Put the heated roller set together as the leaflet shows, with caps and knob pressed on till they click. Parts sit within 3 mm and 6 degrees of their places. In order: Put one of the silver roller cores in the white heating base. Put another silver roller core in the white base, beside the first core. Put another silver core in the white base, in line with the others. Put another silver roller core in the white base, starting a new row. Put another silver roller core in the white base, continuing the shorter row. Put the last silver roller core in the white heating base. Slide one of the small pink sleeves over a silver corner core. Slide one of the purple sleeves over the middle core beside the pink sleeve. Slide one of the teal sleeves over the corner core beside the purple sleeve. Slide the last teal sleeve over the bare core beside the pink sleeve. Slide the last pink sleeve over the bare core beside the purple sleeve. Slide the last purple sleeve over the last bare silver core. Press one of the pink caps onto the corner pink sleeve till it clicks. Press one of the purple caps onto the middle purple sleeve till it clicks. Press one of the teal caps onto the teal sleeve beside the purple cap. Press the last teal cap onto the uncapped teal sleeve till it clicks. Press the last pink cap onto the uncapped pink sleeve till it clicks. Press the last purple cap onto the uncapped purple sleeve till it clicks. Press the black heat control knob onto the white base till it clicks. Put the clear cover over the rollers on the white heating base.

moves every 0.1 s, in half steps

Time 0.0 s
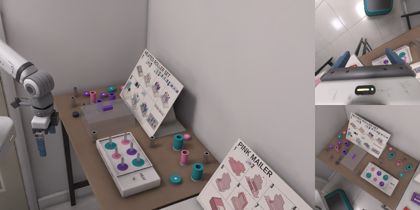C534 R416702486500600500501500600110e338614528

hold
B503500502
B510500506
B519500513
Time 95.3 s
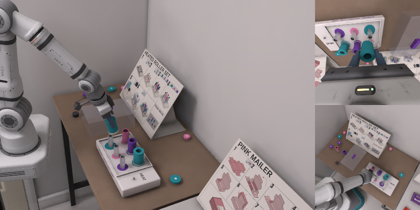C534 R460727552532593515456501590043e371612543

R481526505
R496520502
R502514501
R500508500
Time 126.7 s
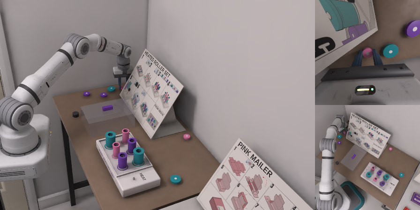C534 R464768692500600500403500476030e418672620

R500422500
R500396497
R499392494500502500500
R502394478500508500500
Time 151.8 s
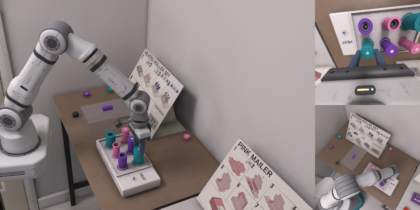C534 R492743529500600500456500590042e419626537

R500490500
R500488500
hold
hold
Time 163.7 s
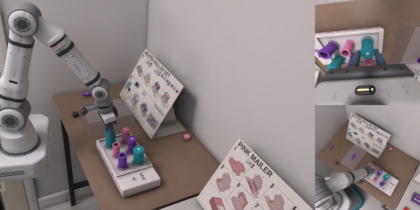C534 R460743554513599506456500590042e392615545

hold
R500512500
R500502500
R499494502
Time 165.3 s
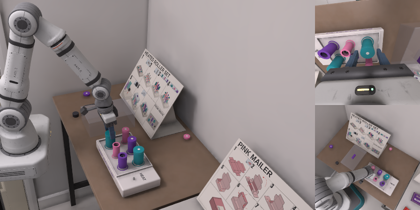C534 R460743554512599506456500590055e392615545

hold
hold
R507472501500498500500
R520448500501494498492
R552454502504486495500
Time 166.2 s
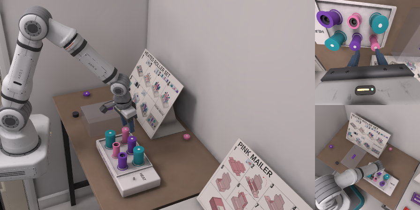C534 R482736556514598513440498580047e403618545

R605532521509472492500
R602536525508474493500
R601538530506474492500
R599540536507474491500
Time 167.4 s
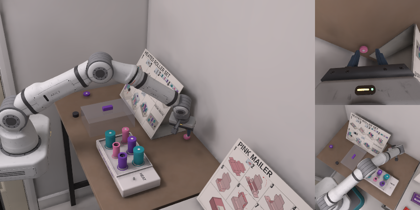C534 R544760583512592537405499532047e454663552

R530516526502490497500
R511506511
hold
hold
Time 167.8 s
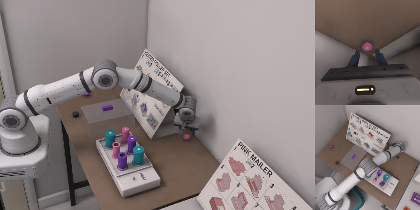C534 R548763586511591539404500528047e457669554

R500500500
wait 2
R500514500
R500526500
R500528500
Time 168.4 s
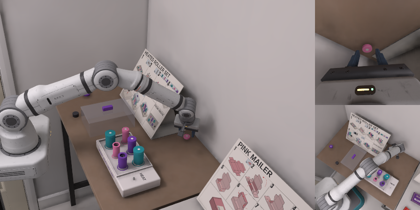C534 R548766586511591539404500528047e458671554

R500518500
R498508499
hold
hold
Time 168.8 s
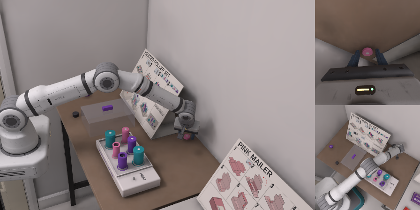C534 R548768586511591539404500528047e459672554

R500498500501500498460
R500498500501500498460
R500500500500500500460
R500500500
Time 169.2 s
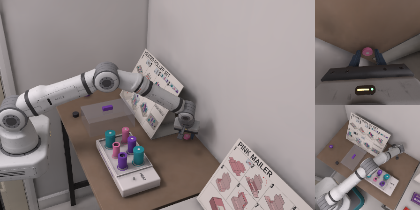C534 R548768586512591539404500528038e459672553

R500500500500500500462
hold
hold
hold
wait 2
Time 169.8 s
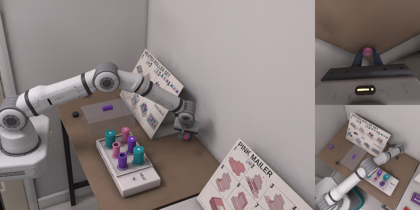C534 R548768586512591539404500528030e459672553

R500460500
R498422499
R496396499
R496392499
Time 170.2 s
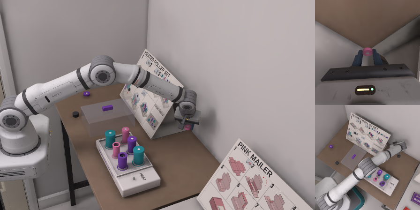C534 R547751586512591539404501528030e455665553

R486390492499504502500
R469398481500510500500
R444418467500516500500
R423444456502522501500
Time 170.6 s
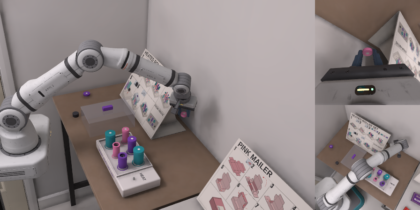C534 R539731581516591538407501537030e445649551

R409472448502526501500
R404492444499528502500
R404504444499528502500
R404508444499528502500
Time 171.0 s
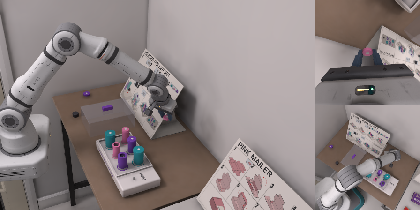C534 R518730568523591534417500556030e426631546

R403508443499530502500
R403508443499528502500
R404510444500528500500
R404510444500528500500
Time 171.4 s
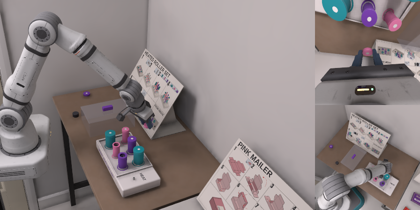C534 R497732555531591528431500573030e409621542

R403510443499528502500
R404510441499528502500
R406514442499528502500
R410516446500528500500
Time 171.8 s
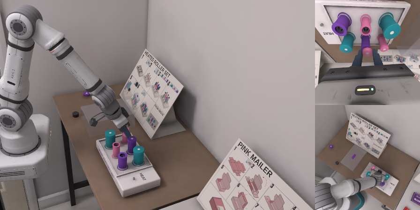C534 R476735543536591521449500586030e393615540

R431518459500520500500
R457520474499512502500
R483516487499506502500
R498508496
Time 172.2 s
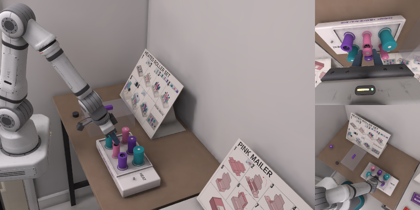C534 R468738538537591518456500590030e387613539

R500502500
hold
R500500500
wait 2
R500508500
R500516500500500503500
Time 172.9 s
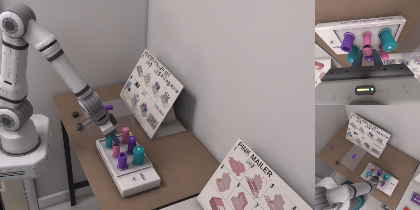C534 R468739538537591518456501590030e388614539

R500516500
R500512500500500500500
R500512500
R500514500
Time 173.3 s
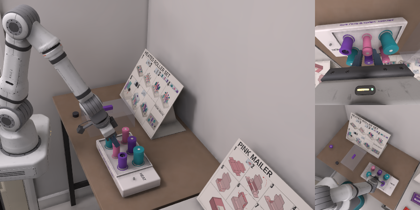C534 R468742538536591518456500590030e391614538

R502514501
R503518502
R503520502
hold
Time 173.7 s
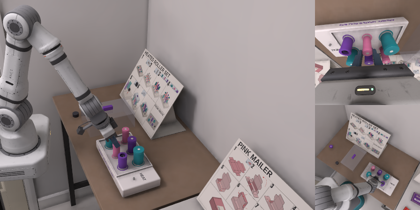C534 R468742538538591518456500590030e392615538

hold
R500510500
R498502499
R500496500
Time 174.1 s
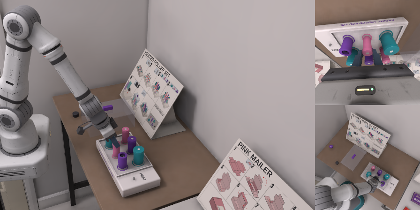C534 R468742538537591518456500590030e391615538

R500490500
R500490500
hold
R500498500
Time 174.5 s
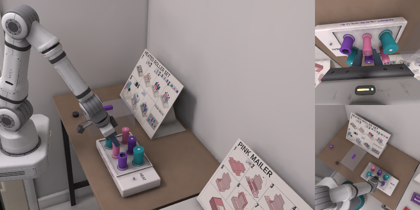C534 R468741538536591518456500590030e390614539

hold
hold
hold
R500506500
R500510500
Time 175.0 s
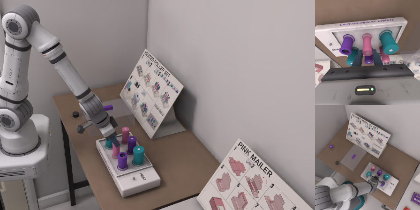C534 R468742538536591518456500590030e390614539

R500508500
R500502500500500500513
hold
R500500500
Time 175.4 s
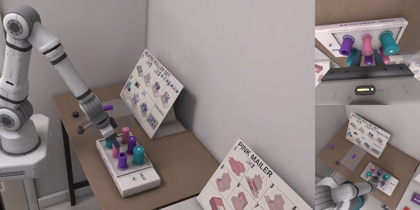C534 R468742538536591518456500590040e391615538

hold
hold
hold
R498464506500498500511
R492430517500496500500
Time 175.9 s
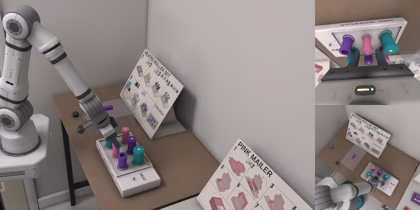C534 R468740538536591518455500590051e388614539

R479424544497490500500
R471440574495482504500
R468464594495476504500
R463484603495474504500
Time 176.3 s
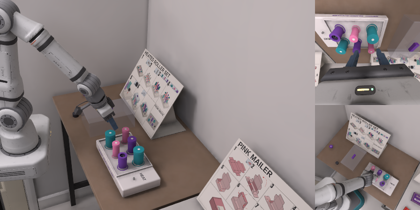C534 R462727552533592519445502584054e372612543

R458500607495472504500
R458512607496472505500
R460518608496472505500
R460522608496472505500
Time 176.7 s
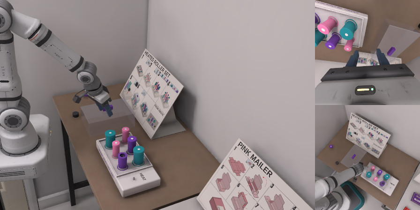C534 R453728575526594521429504570054e370611544

R458526607496472505500
R459530605495472504500
R459532605495472504500
R459534605496472505500
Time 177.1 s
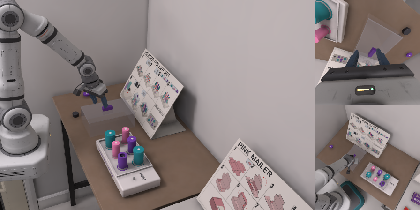C534 R444734597520596521416506554054e377612550

R459534605496472505500
R459534605496472505500
R459534605496474505500
R459536602496474505500
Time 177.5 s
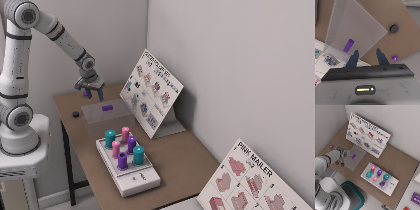C534 R435741620513597520407505536054e385615563

R459536602496472505500
R459536602496472505500
R459538602496474505500
R462538602498474503500
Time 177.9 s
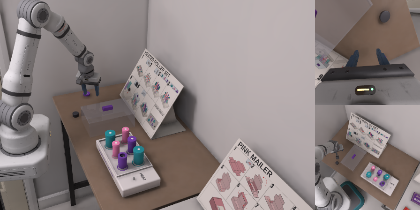C534 R426749642506598518401503517054e390621579

R462540602496472505500
R460542601495472504500
R461544596495474504500
R466544587498478503500
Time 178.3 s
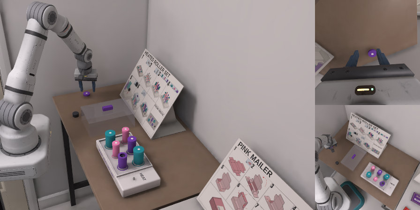C534 R418757663501599515400501497054e391630597

R476538560499484504500
R487526530500490503500
R494514511
hold
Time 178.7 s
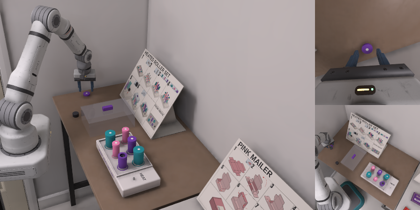C534 R414763671498599514401500489054e392636605

hold
hold
R500500500
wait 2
R503512500
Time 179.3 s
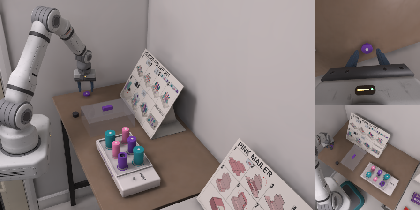C534 R414764672498599514401500489054e392636605

R503524500498500499500
R501526498
R498518499
R498508499
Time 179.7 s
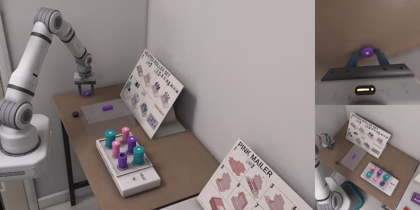C534 R414768671499599513401500489054e393639608

R500502500
hold
R500500500500500500460
R500500500500500500460
R500500500500500500460
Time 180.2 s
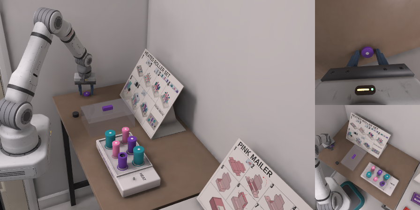C534 R414768671499599513401500489045e393639608

R500498500500500500460
R500498500500500500460
hold
hold
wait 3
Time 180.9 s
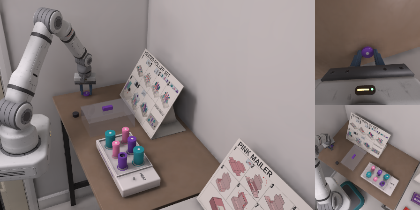C534 R414768672499599513401500489035e393639608

R505464491500502500500
R509428479500506500500
R517416452500512500500
R527426430500516500500
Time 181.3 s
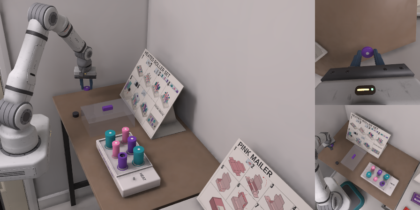C534 R417754664500599514400500495035e391631599

R536440414500520500500
R539452404499522502500
R539462401497522500500
R540468399498524499500
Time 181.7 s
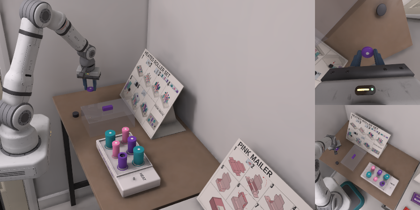C534 R426744644501599514401500512035e390622581

R541474395498524499500
R542478393498524499500
R542482396497526500500
R542484396499526502500
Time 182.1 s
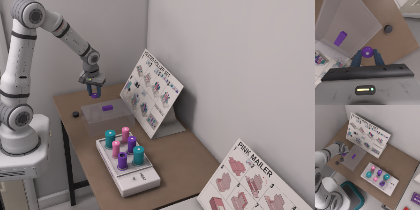C534 R435739621504599513405500530035e388616567

R543484395500524500500
R543486392498524499500
R542488393497526500500
R542488393497526500500
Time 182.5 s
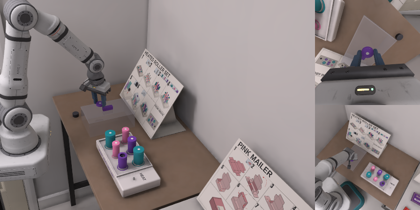C534 R444736598506599513412499548035e385614556

R543488392498524499500
R543488392498524499500
R543488392497526500500
R545488393497526500500
